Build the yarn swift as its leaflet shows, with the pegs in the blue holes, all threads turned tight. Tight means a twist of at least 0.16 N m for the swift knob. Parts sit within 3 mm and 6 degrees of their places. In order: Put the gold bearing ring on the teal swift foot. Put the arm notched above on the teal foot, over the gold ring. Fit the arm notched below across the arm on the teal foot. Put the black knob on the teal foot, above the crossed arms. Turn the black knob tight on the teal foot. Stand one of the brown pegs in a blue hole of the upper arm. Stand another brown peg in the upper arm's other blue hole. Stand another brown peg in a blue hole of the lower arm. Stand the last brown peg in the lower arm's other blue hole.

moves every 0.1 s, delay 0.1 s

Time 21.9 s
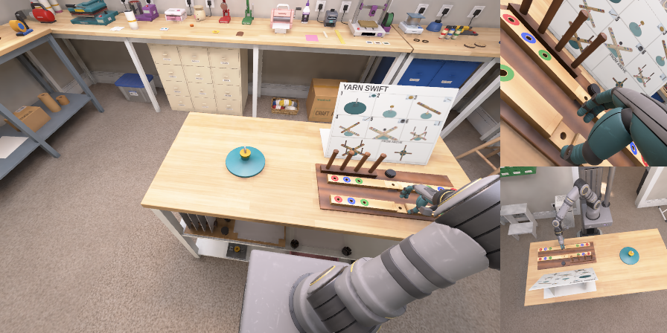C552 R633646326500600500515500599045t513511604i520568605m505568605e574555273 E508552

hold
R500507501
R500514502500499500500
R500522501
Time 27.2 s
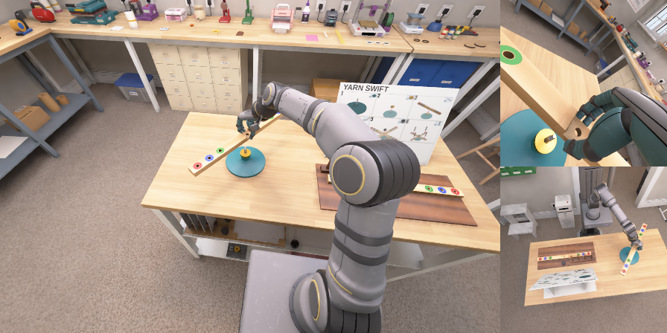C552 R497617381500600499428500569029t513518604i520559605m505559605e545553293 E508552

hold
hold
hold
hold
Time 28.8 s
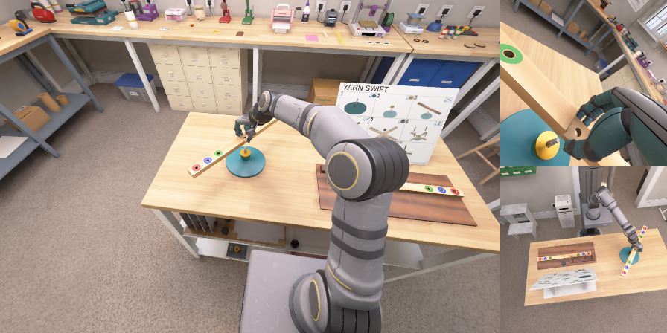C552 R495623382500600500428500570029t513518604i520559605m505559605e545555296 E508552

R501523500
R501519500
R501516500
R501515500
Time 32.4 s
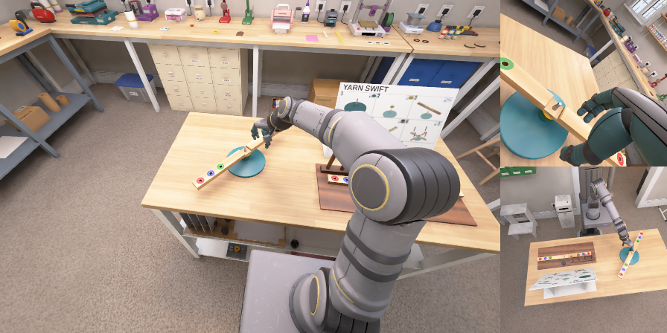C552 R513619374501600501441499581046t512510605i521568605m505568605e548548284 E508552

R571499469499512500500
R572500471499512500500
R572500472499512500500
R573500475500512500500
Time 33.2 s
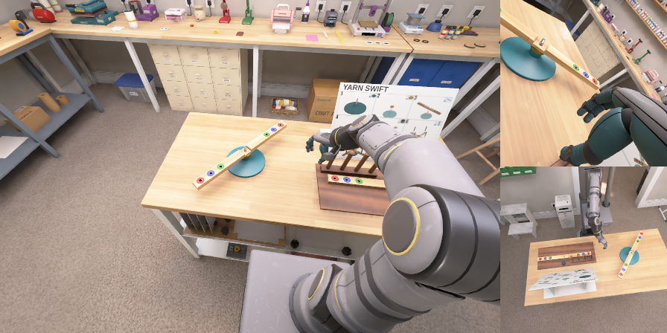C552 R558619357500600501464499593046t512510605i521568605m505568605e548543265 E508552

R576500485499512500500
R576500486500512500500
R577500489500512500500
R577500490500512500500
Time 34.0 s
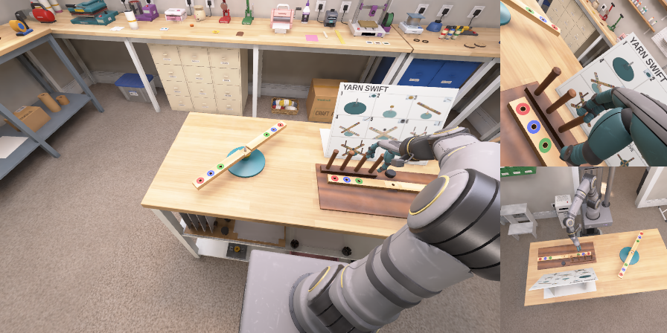C552 R606619351500600500489500599046t512510605i521568605m505568605e560546271 E508552

R572519497500512500500
R566532498500512500500
R553543498500512500500
R538550499500511500500
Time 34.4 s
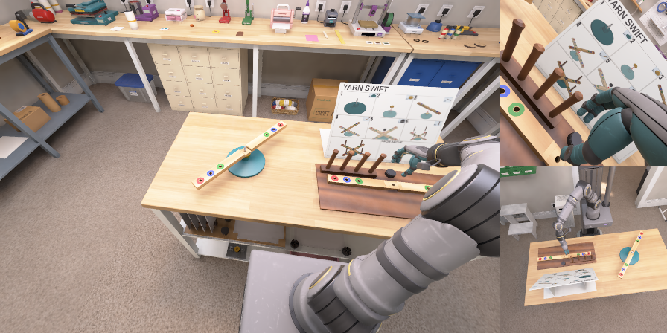C552 R628629350499600500502500600046t512510605i520568605m505568605e572555277 E508552

R522547499500509499500
R511537499500507499500
R505524499
R502513500
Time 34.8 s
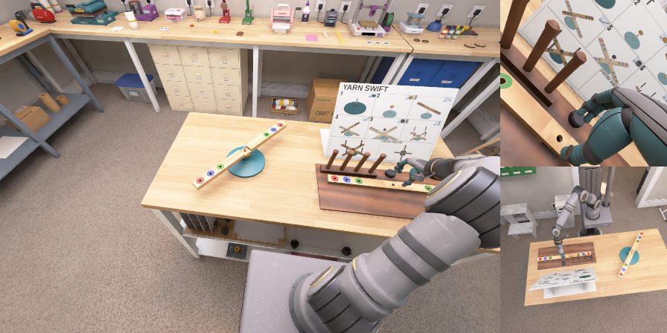C552 R636642349500600500512500599046t512510605i520568605m505568605e579561281 E508552

hold
hold
hold
hold
hold
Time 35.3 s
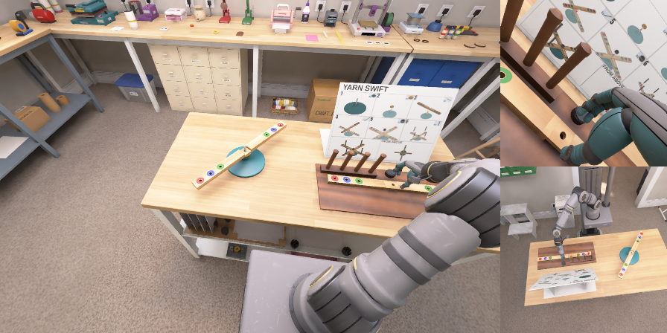C552 R636645349500600500513500599046t512510605i520568605m505568605e580562281 E508552

hold
R499500501
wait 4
R499506500
R499513500
R499520500
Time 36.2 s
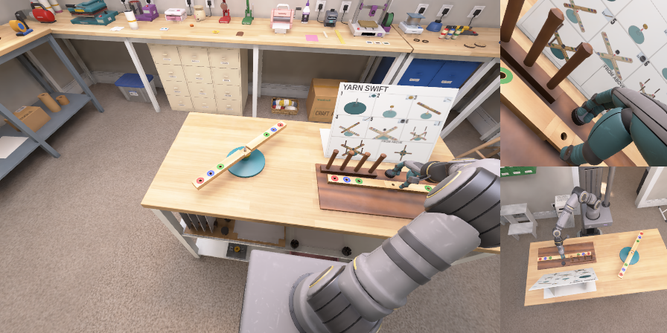C552 R636646349500600500513500599046t512510605i520568605m505568605e580562281 E508552

R500523501t500503500i499497500m500497500
R500521501t500505500i499495500m500495500
R500516500t500505500m500495500
R500510500t500505500i500495500m500495500
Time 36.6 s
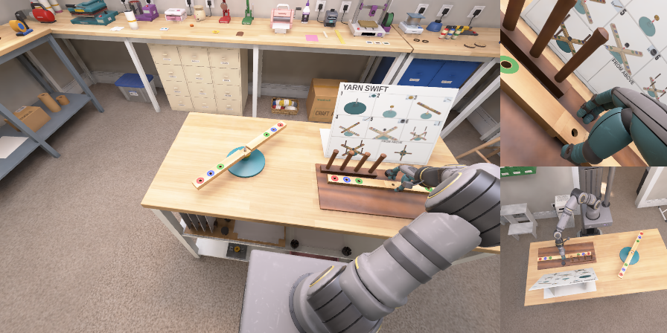C552 R636652349500600500513500599040t513513605i520565606m505565605e583564282 E508552

Rt500505500i500495500m500495500
Ri500494500m500499500
R500500500t500505500i500494500m500501500
Rt500504499i500498499m500497499
Rt501511497i500495498m500493498
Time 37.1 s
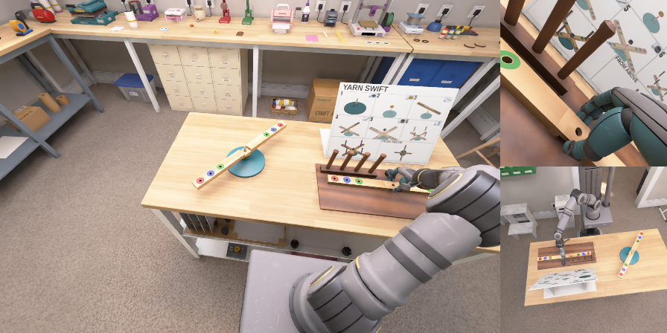C552 R636654349500600500513500599032t513517605i520560606m505562605e584565282 E508552

Rt501518495i499491497m500490497
Rt502519495i499490498
Ri499490498m499491497
hold
R500497500
R500488500
R499476501
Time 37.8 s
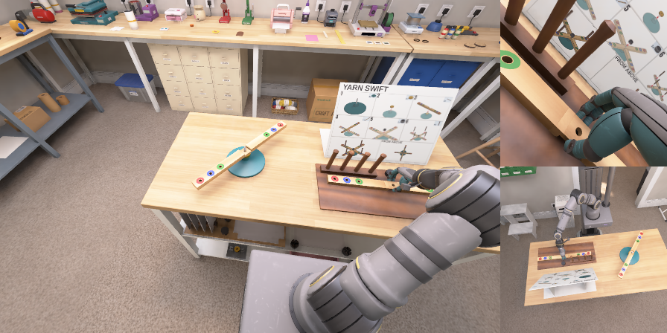C552 R636654349500600500513500599029t513518604i520560605m505560605e584565282 E508552

R495458502
R490444503
R481436504
R472435507
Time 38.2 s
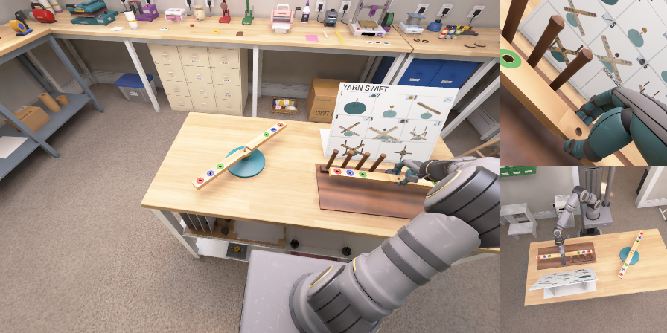C552 R634641350500600500513500599029t513518604i520560605m505560605e579561281 E508552

R460440509
R450448512
R441458514500503501500
R435468515500506501500
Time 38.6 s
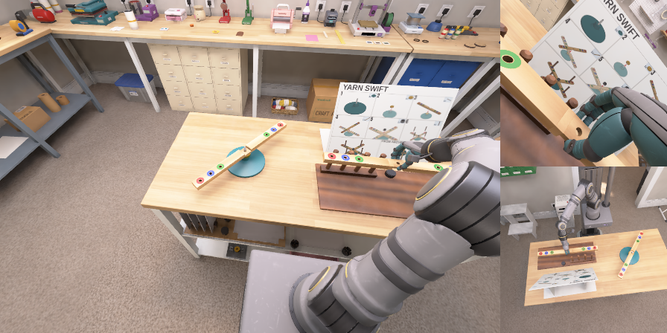C552 R622623353500600500513500599029t513518604i520560605m505560605e568553277 E508552

R431478516500509500500
R429485517500510500500
R428491518500511500500
R427495518500511500500
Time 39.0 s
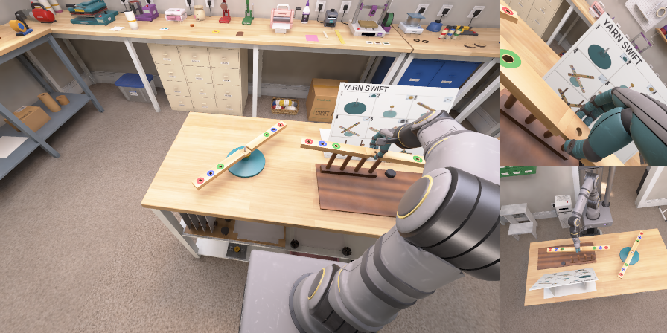C552 R600613358500600500522500598029t513518604i520560605m505560605e556545271 E508552

R427497518500511501500
R427498518500511501500
R427498518500511501500
R427499517500511500500
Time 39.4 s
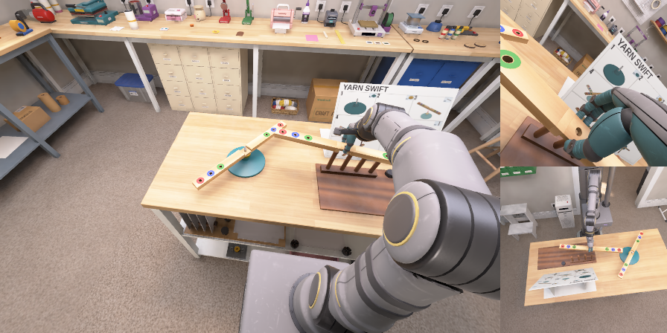C552 R577612363500600499533501594029t513518604i520560605m505560605e549543267 E508552

R427498518501511500500
R427498518501511500500
R427498518501511500500
R427499518501512500500
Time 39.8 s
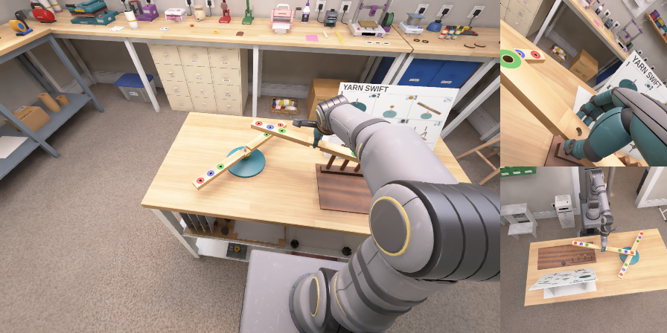C552 R554612368500600499543501590029t513518604i520560605m505560605e546543268 E508552

R427499518501512500500
R427499518501512500500
R427499517501511501500
R427499517501511501500
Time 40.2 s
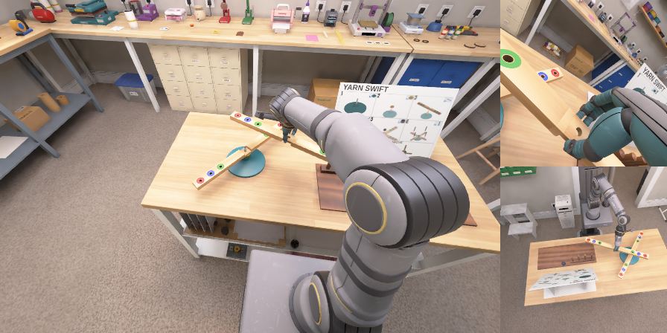C552 R531612374500600499554500584029t513518604i520560605m505560605e543545277 E508552

R427499517500511501500
R429500517500511500500
R436504515500510500500
R445509512500509500500t500519495m501492498
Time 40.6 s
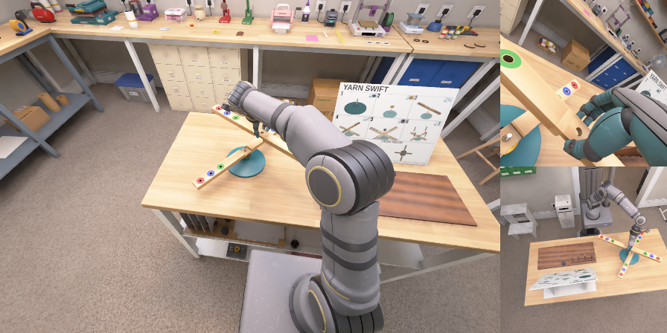C552 R508612379500600499564501577029t513518604i520560605m505560605e535552289 E508552

R463513508501507500500
R479514505
R491510502
hold
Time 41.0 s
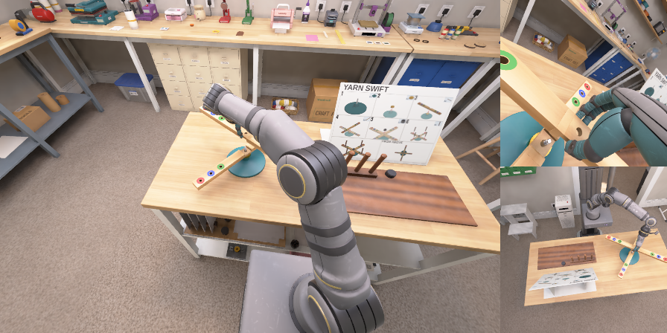C552 R496616382500600500569500572029t511519604i520560605m506560605e526560297 E508552

R500502500t503518495i498490498m499491497
hold
hold
hold
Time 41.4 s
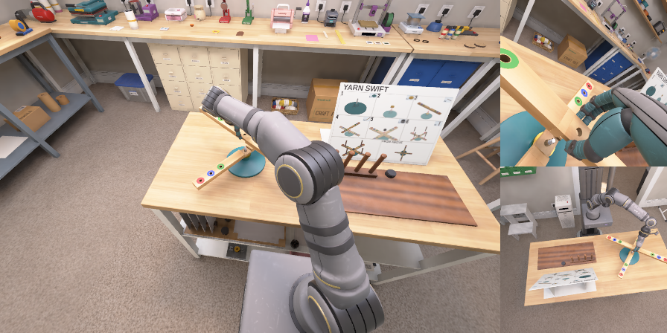C552 R495617382500600500570500572029t512519604i520560605m506560605e525561298 E508552

hold
hold
R502498500
R502498500499501500500
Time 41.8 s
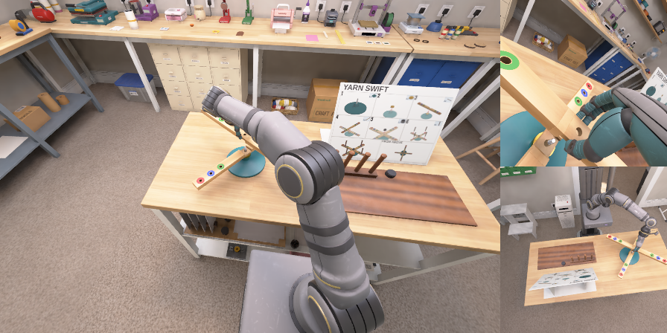C552 R495617382500600500570500572029t512519604i519560605m506560605e525561298 E508552

hold
hold
R502499499500500500500
Rt503518495
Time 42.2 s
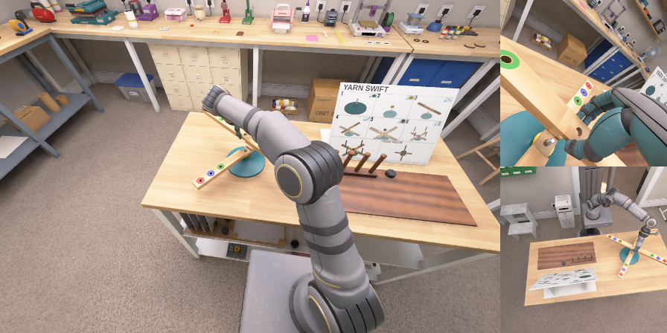C552 R496617382500600499570500571029t512519604i519560605m506560605e525561298 E508552

hold
hold
R501508501
R501518501501501501500
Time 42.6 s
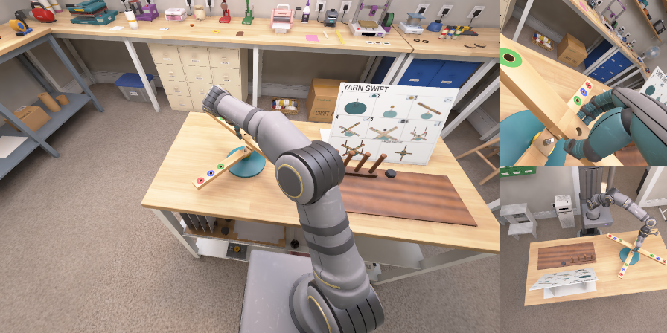C552 R496617382500600500570500571029t513519604i519560605m506560605e526561298 E508552

R501529501501502501500
R501533501501503501500
R500530501
R501525501500502500500
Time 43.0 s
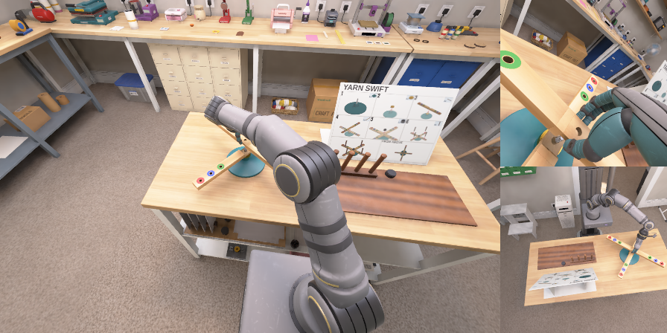C552 R496626382499600501571500570029t513519604i519560605m506560605e525562299 E508552

R501519500e500507506
R501516500
R501513500
R501511500
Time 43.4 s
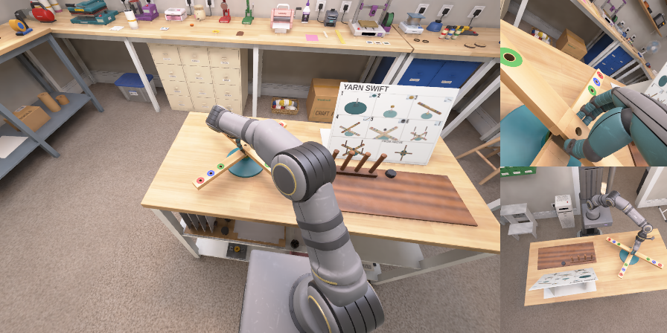C552 R496632382500600501572500569029t513519604i519560605m506560605e524565301 E508552

hold
R501504500
hold
hold
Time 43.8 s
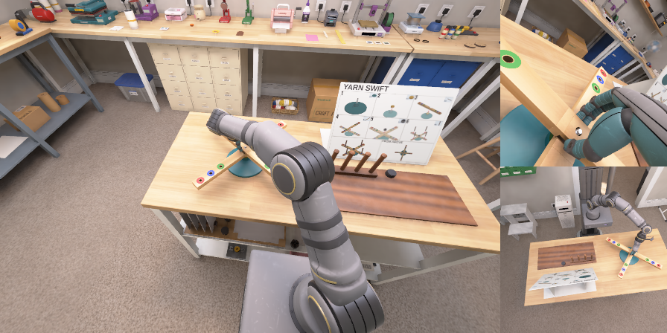C552 R496635382500600501572500569029t513519604i519560605m506560605e524565302 E508552

hold
hold
R501498500500499500500
R501498500500498500500
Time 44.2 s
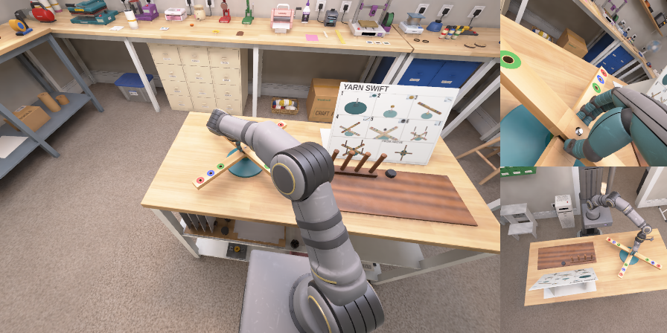C552 R496635382500600501572500569029t513519604i519560605m506560605e524566302 E508552

hold
Rt500514497i500492498m499493498
Rt500505499i500497499m500498499
Rt500499500i500501500m500501500
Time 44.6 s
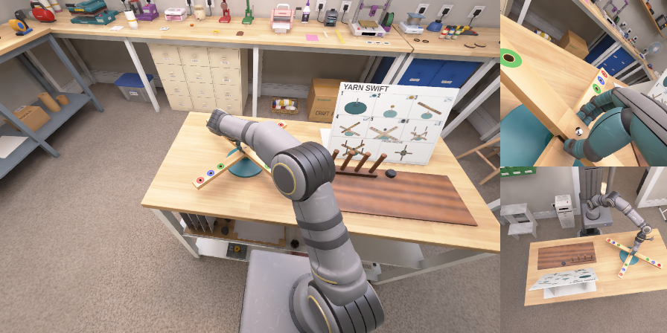C552 R496635382500600501571500570029t513518604i520560605m505560605e524565301 E508552

R501498500t500499500i499502500
Rt500499500i499502500m500502500
Rt500497500i500504500m500504500
Rt500493500i500506500m500507500
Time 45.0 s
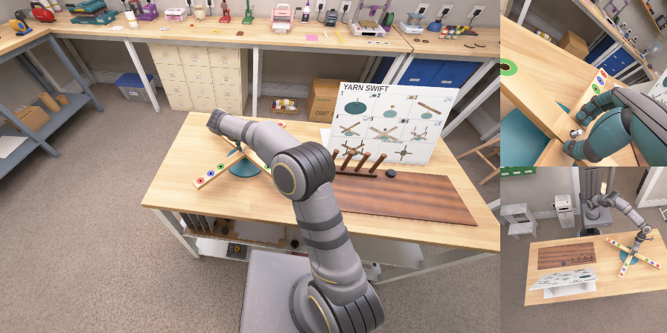C552 R496635382500600501571500570033t513517604i519562605m506562605e524565301 E508552

Rt500494500
Ri501504500
hold
hold
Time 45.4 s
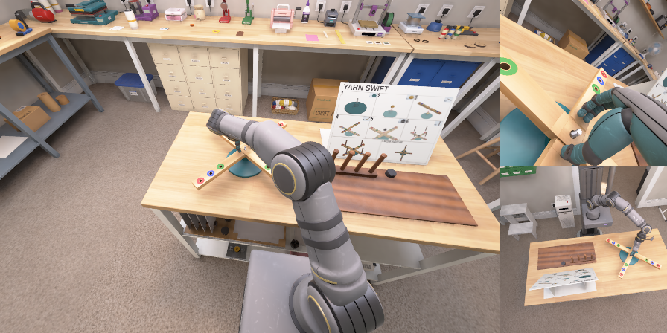C552 R496634382500600501571500570044t513511604i520568605m506568605e524565301 E508552

hold
R502498500
R502488499500499500500
R505477498500498500500t500499500
R516464494500497500500
R530457490500495501500
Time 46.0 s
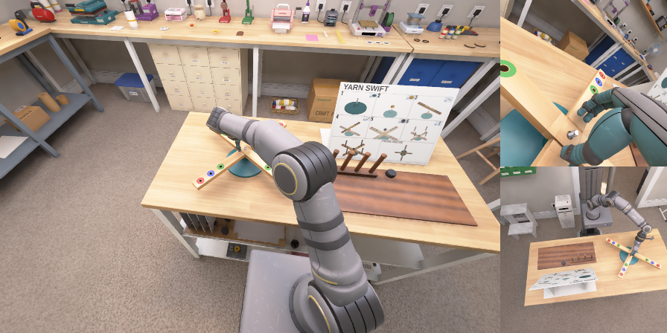C552 R496632382500600500570500571045t513511604i520568605m506568605e525564301 E508552

R546459484500494501500
R559467480500494500500
R566477477500494500500
R570485476500493499500
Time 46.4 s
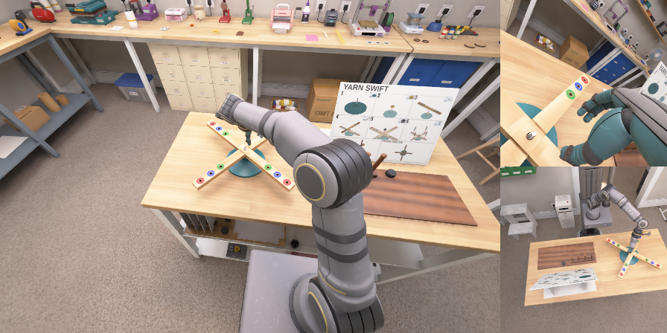C552 R507620379499600501566500575046t513510604i520568605m506568605e533554292 E508552

R572491475499493500500
R573495475499493500500
R573498475499493500500
R574499476500494500500
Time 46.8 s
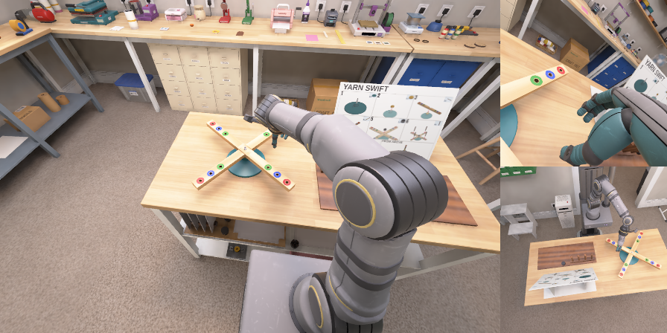C552 R529616371499600501560500580046t513510604i520568605m506568605e541546278 E508552

R574499478500494500500
R574499480500494500500
R575500483500493499500
R576500486500493499500
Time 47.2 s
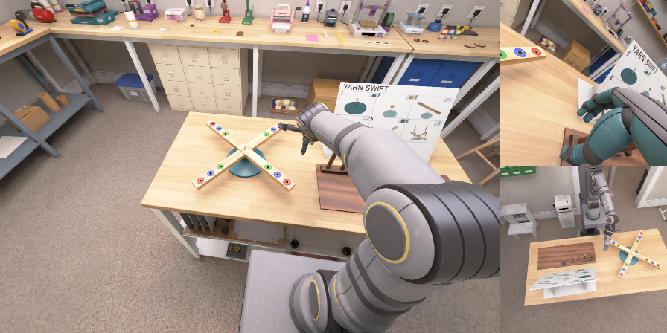C552 R552616364499600500555500584046t513510604i520568605m506568605e545543267 E508552

R576500489500493499500
R577499493500493499500
R577499496500493499500
R577500500500493499500
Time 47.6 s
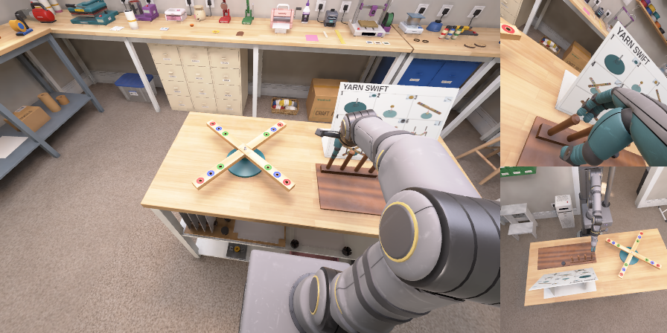C552 R575616361499600500548500588046t513510604i520568605m506568605e547543265 E508552

R577501502500493499500
R577503504500493499500
R577506505500493500500
R576510505501492500500
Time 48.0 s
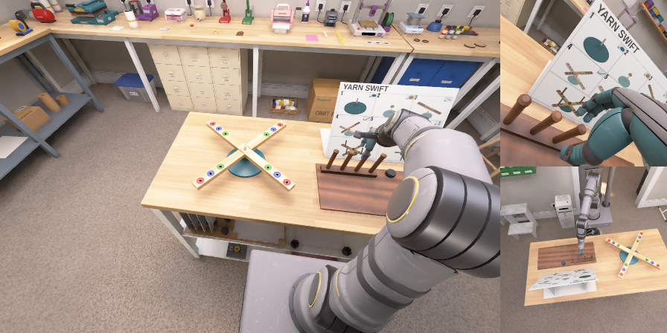C552 R599616361499600500542501591046t513510604i520568605m506568605e554545272 E508552

R575516505501492500500
R572523504501492499500
R567533504501493499500
R559542504500493499500
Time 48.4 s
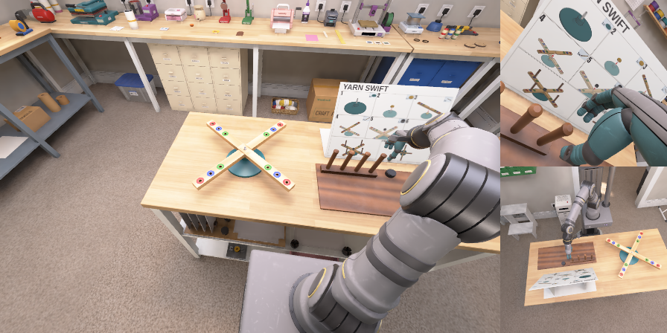C552 R623620363499600500534501594046t513510604i520568605m506568605e567551282 E508552

R546548503500494499500
R532549502500495499500
R518541501501496500500
R509530500501497500500
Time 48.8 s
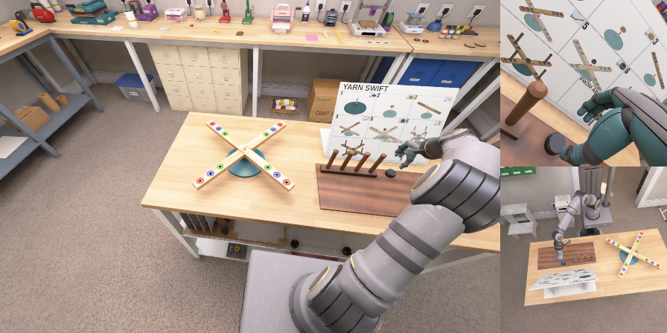C552 R639637364500600499528501596046t513510604i520568605m506568605e580565288 E508552

R503517500
hold
hold
hold
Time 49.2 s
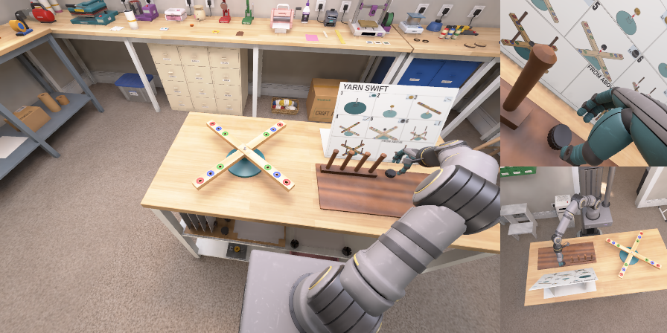C552 R641645364499600500525500597046t513510604i520568605m506568605e584569288 E508552

R500500501
hold
hold
R500507501
R499514501
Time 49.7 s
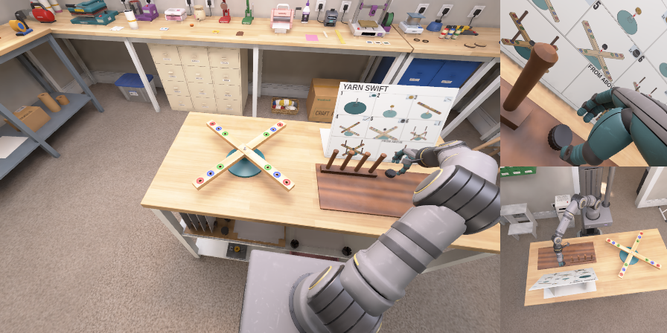C552 R641645364500600500525500597046t513510604i520568605m506568605e584569288 E508552

R499522501
R499525500t500503500i500497500m500497500
R499522500t500505500i500495500m500495500
R500517500t500505500m500495500
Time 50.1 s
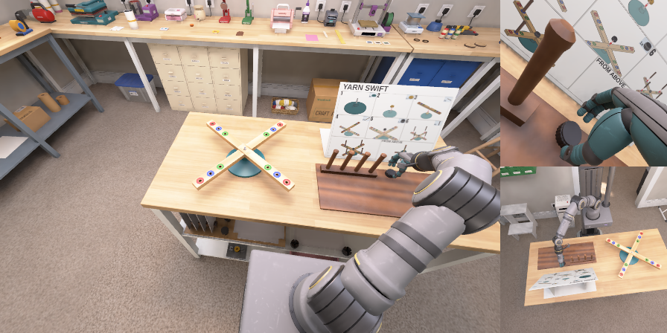C552 R641651364500600500525500597044t513511604i520567605m506567605e586571289 E508552

Rt500505500i500495500m500495500
R500505500t500504500i500495500m500495500
Rt500504500i500495500m500495500
Rt500504500i500495500m500495500
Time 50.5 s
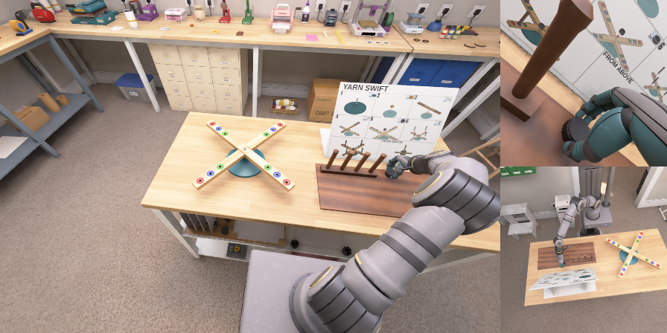C552 R641655364500600500525500597033t513516604i520561605m506561605e587573289 E508552

Rt500501500i500499500m500499500
Rt500508499i499497499m500497499
Rt501515496i499494498m499494497
Rt501520495i499491498m499491497
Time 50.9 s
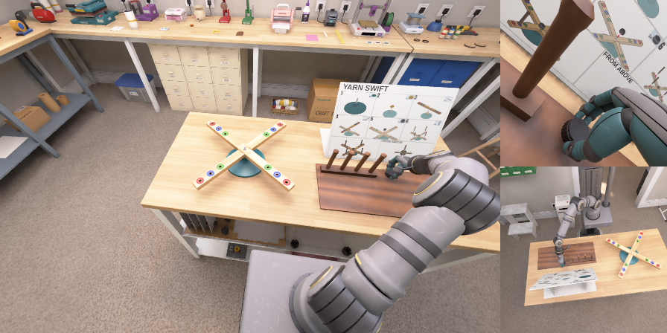C552 R641655364500600500525500597031t513516605i520559605m506560606e587573289 E508552

hold
Rt501519495i499490498m500490497
Rt501513498i499493499m500493498
hold
